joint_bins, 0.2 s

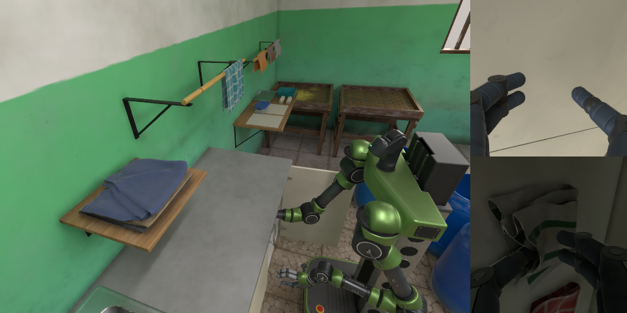R joints -15 25 76 0 -95 0, 712 -51 560, 70 19 -68, 66 17 73, 19, tips 0 -19 146, 12 17 147, -12 17 147. L joints -16 -42 134 -10 -62 19, 389 188 590, 95 1 -31, -31 0 -95, 51, tips 0 35 146, 12 -34 147, -12 -34 147. Torso joints 314. Base. Camera 387 897 1838, 24 -79 -56, -96 -26 -5

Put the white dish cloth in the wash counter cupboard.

128 129 128 128 128 128 71 128 127 128 128 129 128 128 129 128 128 128 128 128 128 128 104 128 128 128 128 128 128 128 128 128 128 128 128 128
